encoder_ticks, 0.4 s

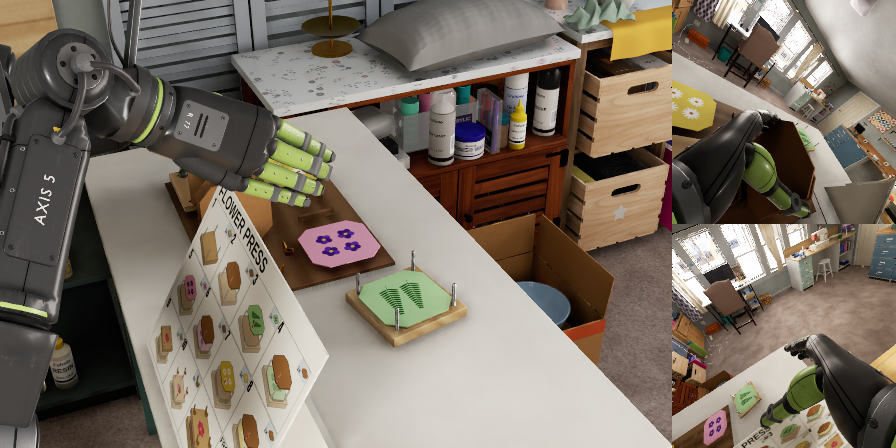R joints 80 72 -29 129 84 -90 108, 411 -240 479, 38 68 -63, 82 -56 -11, 96, tips 15 -12 123, 21 106 124, 4 106 125, -13 107 122, -28 104 102. L joints -23 38 29 92 126 -62 -4, 372 368 133, 20 -97 -16, -98 -20 0, 96, tips 16 25 115, 21 -114 119, 4 -112 122, -12 -113 118, -28 -104 102. Torso joints 449. Base. Camera 357 -999 870, 13 83 -54, 98 -17 -4
2954,2862,1719,3515,2998,1028,3272,96,15,-12,123,21,106,124,4,106,125,-13,107,122,-28,104,102,1790,2480,2374,3099,3480,1346,2005,96,16,25,115,21,-114,119,4,-112,122,-12,-113,118,-28,-104,102,449,0,0,2048

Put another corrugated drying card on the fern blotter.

2958,2859,1719,3512,2998,1024,3272,96,15,-12,123,21,106,124,4,106,125,-13,107,122,-28,104,102,1734,2598,2428,3161,3412,1382,2055,96,14,24,115,22,-109,121,4,-111,122,-12,-111,119,-28,-104,102,448,0,0,2048
